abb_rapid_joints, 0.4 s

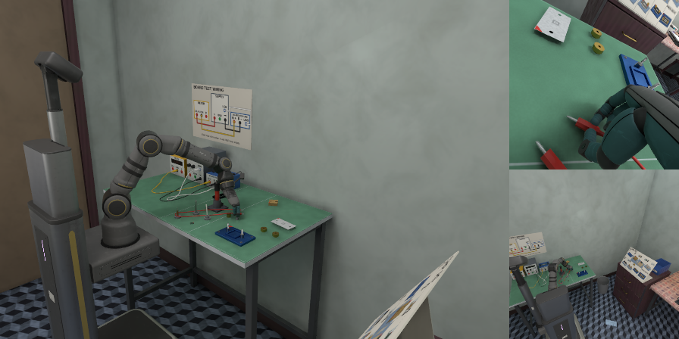R joints 28 24 3 95 -37 62 117, 433 -282 5, 20 1 -98, -53 -84 -12, 0, tips 14 30 90, 15 47 91, 6 37 56. Torso joints 368. Base. Camera -568 -1264 649, 71 63 -30, 67 -74 2
MoveAbsJ [28.5,23.5,2.6,94.5,-36.7,62.4,117.3], vmax, fine, tool0;
g_MoveTo 0.0;
Set_thumb [14.4,29.8,89.9];
Set_index [15.4,47.4,91.5];
Set_middle [5.8,37.1,56.2];
Set_torso [368.4];
Set_base [0.0,0.0,0.0];

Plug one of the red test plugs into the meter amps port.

MoveAbsJ [28.7,20.5,2.7,92.3,-35.1,66.6,113.8], vmax, fine, tool0;
g_MoveTo 0.1;
Set_thumb [15.2,35.0,87.7];
Set_index [16.1,42.2,89.0];
Set_middle [5.8,37.1,53.2];
